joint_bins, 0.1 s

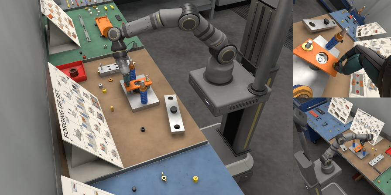R joints 3 37 -19 74 47 84 -113, 525 -28 94, 0 -1 -100, 13 99 -1, 6, tips 13 25 104, 14 49 105, 5 37 54. Torso joints 521. Base. Camera 692 847 825, -20 -70 -69, -94 33 -5

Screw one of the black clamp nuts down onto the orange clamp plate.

115 111 121 152 131 92 158 0 128 128 128 128 128 128 128 128 128 128 128 128 128
